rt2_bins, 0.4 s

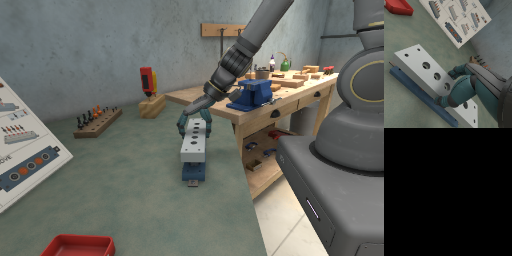R 391 -115 935, -1 0 -100, 100 1 -1, 50, tips 13 10 105, 20 73 105, 5 73 105. Base. Camera 348 378 1167, 10 -91 -39, -99 -9 -4

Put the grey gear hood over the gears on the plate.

0 129 127 123 128 128 128 144 128 128 128 128 128 128 128 128 128 128 128 128
